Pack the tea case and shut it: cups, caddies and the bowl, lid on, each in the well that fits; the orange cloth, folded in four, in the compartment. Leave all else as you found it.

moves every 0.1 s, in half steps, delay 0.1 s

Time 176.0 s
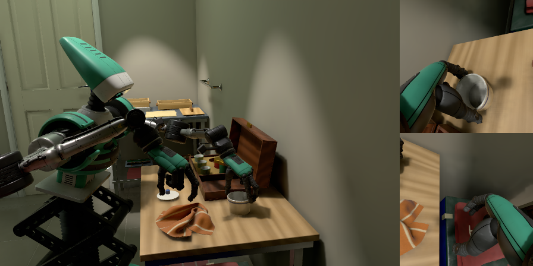C514 R483592460499600500594500465071t515504624i524590625m507589626r490540566l479539559e383569440 L531623519500600500424500565085t515502626i524401626m506401625r490460566l479461559e473587609

Lt500492499i500504500m500512500
Lt500501500i500496500m500501500
Lt500496501i500501500m500500499r500500499
Lt500491501i500504500m500502500r500500497l500500498
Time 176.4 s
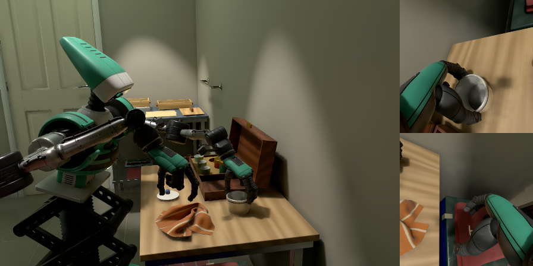C514 R483592460500600500594500465071t515504624i524590625m507589626r490540566l479539559e383569440 L531623519501600500424500565079t516500624i524404626m506408625r490460566l479461560e473587609

Lt500487501i500507500m500505500l501500497
L498494499t500489500m500506500r500500497
L498472499i500506500m500507499r500500497l501499497
L500444500m500507500r500500497
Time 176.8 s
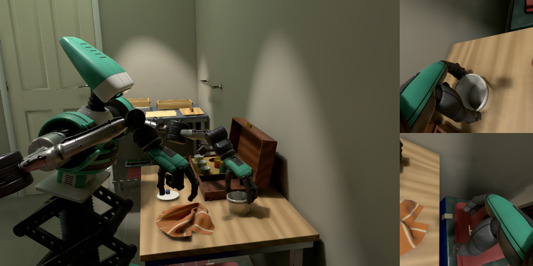C514 R483592460499600500594500465071t515504624i524590625m507589626r490540566l479539559e383569440 L531622519500600500424500565075t515497625i524407625m506408625r490460563l479461557e473586608

L500422500r500500497l500500498
L498412504t500489501i499504501m500506500r500500497l500500498
L498410513
L496418530500498500500r500499497l500499498
